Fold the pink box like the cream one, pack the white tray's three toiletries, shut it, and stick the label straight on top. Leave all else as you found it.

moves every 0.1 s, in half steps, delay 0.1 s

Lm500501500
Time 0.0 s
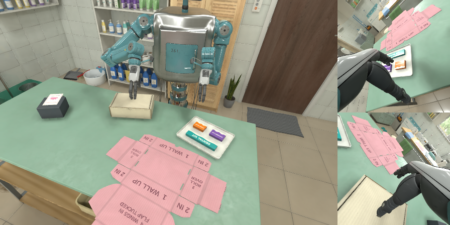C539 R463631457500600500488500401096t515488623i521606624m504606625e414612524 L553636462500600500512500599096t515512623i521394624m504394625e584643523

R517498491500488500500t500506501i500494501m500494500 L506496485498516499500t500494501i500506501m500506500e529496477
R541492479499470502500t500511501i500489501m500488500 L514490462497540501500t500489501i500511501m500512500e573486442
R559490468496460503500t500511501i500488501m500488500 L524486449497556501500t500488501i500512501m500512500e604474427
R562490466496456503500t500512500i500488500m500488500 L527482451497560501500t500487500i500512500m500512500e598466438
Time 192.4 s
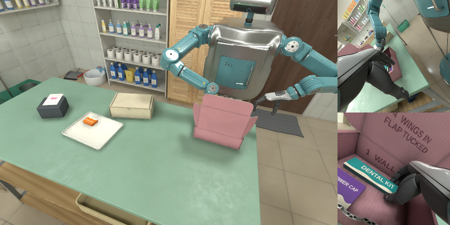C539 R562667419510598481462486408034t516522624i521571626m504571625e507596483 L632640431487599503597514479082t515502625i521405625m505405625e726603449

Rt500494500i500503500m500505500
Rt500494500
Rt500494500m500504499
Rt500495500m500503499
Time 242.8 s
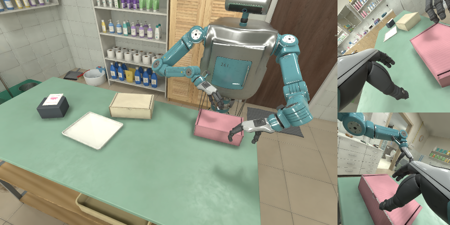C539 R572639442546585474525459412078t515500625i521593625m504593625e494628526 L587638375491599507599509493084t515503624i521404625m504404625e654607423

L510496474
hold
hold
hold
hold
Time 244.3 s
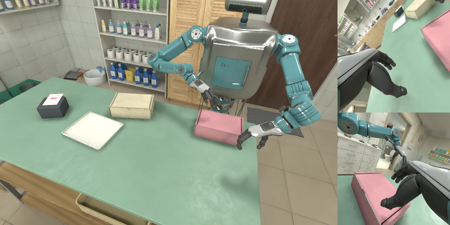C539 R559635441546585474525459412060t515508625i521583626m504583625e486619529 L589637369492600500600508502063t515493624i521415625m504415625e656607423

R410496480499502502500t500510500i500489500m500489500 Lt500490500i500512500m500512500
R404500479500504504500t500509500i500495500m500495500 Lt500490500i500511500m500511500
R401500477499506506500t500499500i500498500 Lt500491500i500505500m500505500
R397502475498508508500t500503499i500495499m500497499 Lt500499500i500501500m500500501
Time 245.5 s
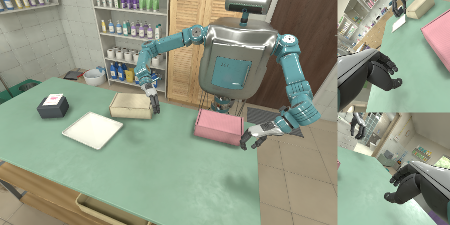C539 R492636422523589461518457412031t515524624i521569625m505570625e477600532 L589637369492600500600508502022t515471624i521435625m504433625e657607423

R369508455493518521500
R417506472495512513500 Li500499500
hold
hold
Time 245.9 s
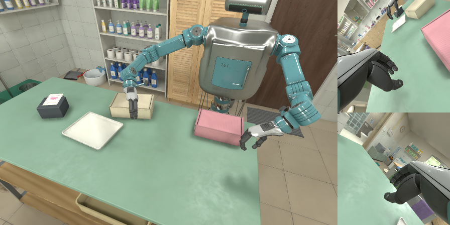C539 R466637413508589455513454412031t515524624i521570625m504570625e478604523 L589637369492600500600508502028t515475624i521432625m504432625e657607423

hold
L500500500 B500499500
B499496500
R500500500 B498490500
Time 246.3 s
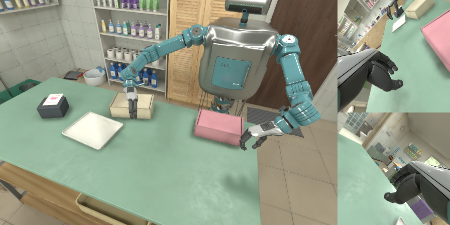C539 R466637413507589455513454412031t515524624i521570625m504570625e478604523 L589637369492600500600508502028t515475624i521431625m504432625e656607423

B497482500
B496475499
B494469499
B493462500
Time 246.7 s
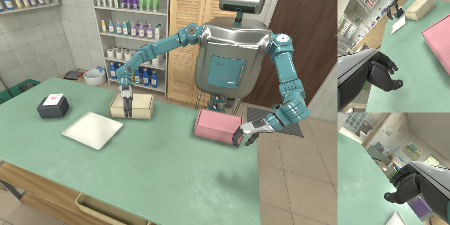C539 R458637417507589455513455412031t515524624i521570625m504570625e472604527 L581637373492600500600508502028t515475624i521431625m504432625e650607426

B492456500
B491451499
B490446499
B489442499
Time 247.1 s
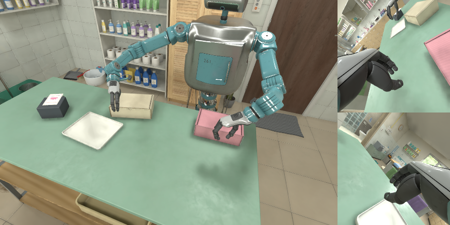C539 R440637428507589455513455412031t515524624i521570625m504570625e455604537 L563637383492600500600508502028t515475624i521431625m504432625e633607436

B488439499
B488436499
B488434499
B487432499
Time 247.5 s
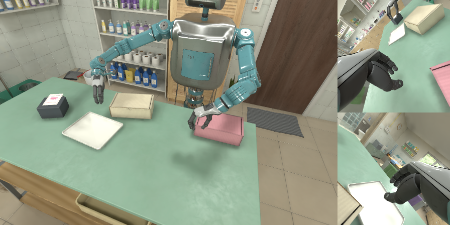C539 R415637442506589455513454412031t515524624i521570625m504570625e431604551 L537637398492600500600508502028t515475624i521431625m504432625e608607449

B487431499
B487432499
B488433499
B488434499
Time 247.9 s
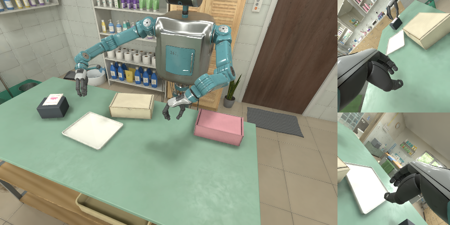C539 R387637459506589455512454412031t515524624i521570625m504570625e404604567 L510637413492600500600508501028t515475624i521431625m504432625e581607465

B488437499
B489440499
B490444499
B490448499
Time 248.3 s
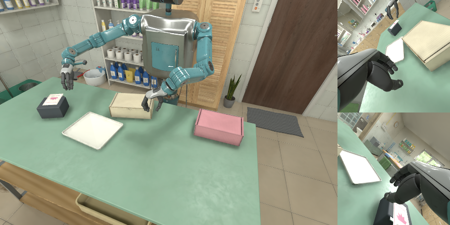C539 R362637473506589455512454412031t515524624i521570625m504570625e378604582 L484637428492600500600508501028t515475624i521431625m504432625e555607479

B491453499
B492459499
B494465500
B495472500
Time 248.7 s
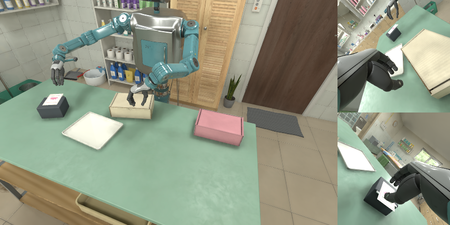C539 R344637484506589455512454412031t515524624i521570625m504570625e360604593 L466637438492600500600508501028t515475624i521431625m504432625e536607490

B496479500
B497485499
B499492500
hold
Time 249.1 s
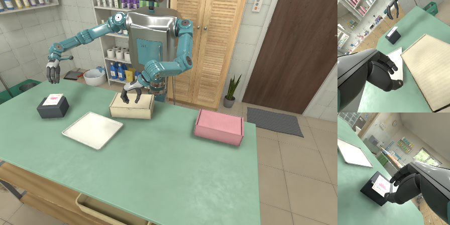C539 R336637489506589455512454412031t515524624i521570625m504570625e351604599 L458637443492600500600508501028t515475624i521431625m504432625e527607495

hold
hold
hold
hold
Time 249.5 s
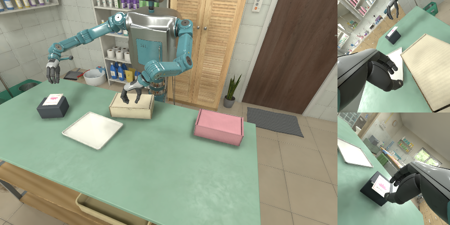C539 R337637488506589455512454412031t515524624i521570625m504570625e350604599 L459637442492600500600508501028t515475624i521431625m504432625e527607495

hold
hold
R501534494479500497500
R500566488462500495500
R493574487463502496500
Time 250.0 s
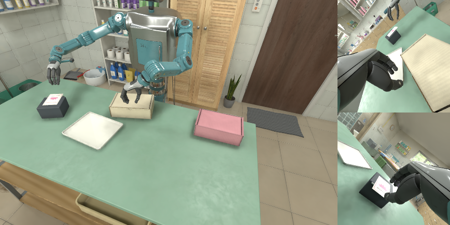C539 R337641487508584446511446417031t515524624i521570625m504570625e351607599 L459637442492600500600508501028t515475624i521431625m504432625e527607495

R494558483471502498500
R500540475482502499500
R504526468
R505514462497500501500
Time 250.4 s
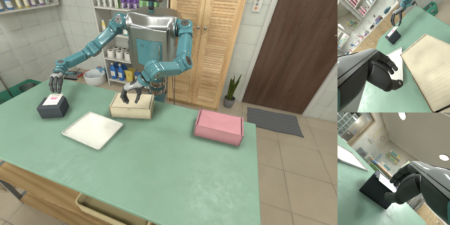C539 R336652482509573432509431428031t515524624i521570625m504570625e363624593 L459637442492600500600508501028t515475624i521431625m504432625e527607495

R505510462
R503504474
hold
hold
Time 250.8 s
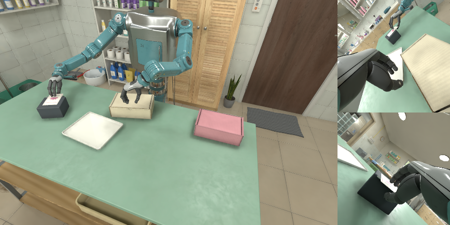C539 R337653475509572431509431429031t515524624i521570625m504570625e366624584 L459637442492600500600508501028t515475624i521431625m504432625e527607495

R500500500
Rt500503500i500497500m500497500
R500498500t500505500i500495500m500495500
R500496500
R500496500t500504500i500495500m500495500
R501494498t500504500i500495500m500495500
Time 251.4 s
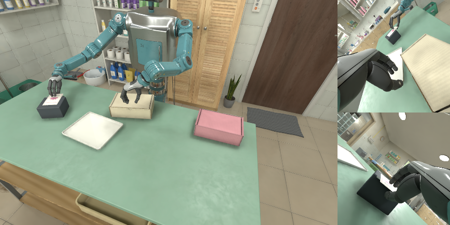C539 R337653475509572431509431428023t515528624i521566625m504566625e365624584 L459637442492600500600508501028t515475624i521431625m504432625e527607495

Rt500504500i500495500m500495500
Rt500504500i500495500m500495500
Rt500504500i500495500m500495500
Rt500504500i500495500m500495500
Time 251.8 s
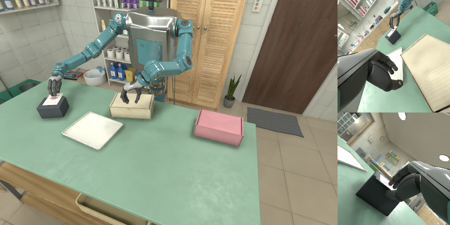C539 R337652475509572431509431428013t516532624i521560625m504560625e365624584 L459637442492600500600508501028t515475624i521431625m504432625e527607495

Rt500504500i500494500m500495500
Rt499504500i500499500m500497500
R500498500498500499500t500505500m500500499
R500494500t500502499i500496499m500498499
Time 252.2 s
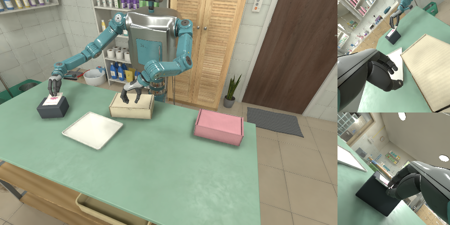C539 R337652475509572431509431429006t516535625i521556626m504556626e365624584 L459637443492600500600508501028t515475624i521431625m504432625e527607495

R500488500496500500500t500504498i500493498m500496498
R499480502494500499500t501507497i500491497
R499468502494500499500t501509497m500496499
R500458500496500500500i499494498m500498499
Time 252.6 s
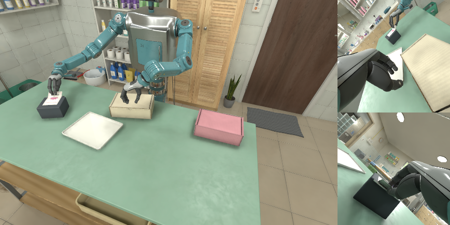C539 R337649475509570429509428431000t515539623i521552625m504553624e365624585 L459637442492600500600508501028t515475624i521431625m504432625e527607495

R500462496496500500500i499495498
R499468493m500498499e489488503
R501470489e488486500
R501470489497500501500e492486498
